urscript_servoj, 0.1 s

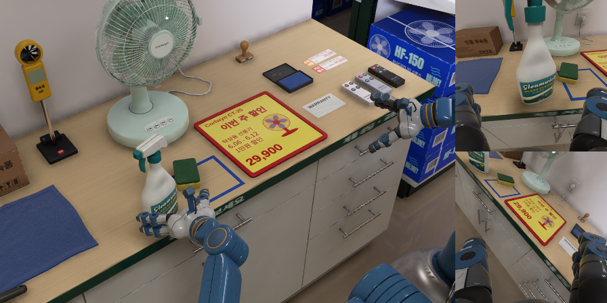R joints 20 0 -11 140 95 39 -86, 422 -244 1100, 78 44 -45, 61 -69 38, 115, tips 0 -72 116, 15 70 117, -15 70 117. L joints 88 77 91 132 26 -48 -27, 529 313 1050, 95 -3 -31, -4 -100 -1, 115, tips 0 82 109, 15 -81 111, -15 -80 111. Torso joints 199. Camera -249 735 1995, 60 -45 -66, -60 -80 -1
servoj([0.3477, 0.0047, -0.1898, 2.4522, 1.6528, 0.6773, -1.5034]) # right
rq_move(0) # right
set_thumb([0.000, -0.072, 0.116]) # right
set_index([0.015, 0.070, 0.117]) # right
set_middle([-0.015, 0.070, 0.117]) # right
servoj([1.5403, 1.3483, 1.5800, 2.3048, 0.4612, -0.8294, -0.4720]) # left
rq_move(0) # left
set_thumb([0.000, 0.082, 0.109]) # left
set_index([0.015, -0.081, 0.111]) # left
set_middle([-0.015, -0.080, 0.111]) # left
set_torso([0.199])

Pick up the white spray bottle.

servoj([0.3480, 0.0049, -0.1902, 2.4521, 1.6524, 0.6782, -1.5035]) # right
servoj([1.3588, 1.4485, 1.5238, 2.3410, 0.2714, -1.2147, -0.3236]) # left
set_index([0.015, -0.080, 0.111]) # left
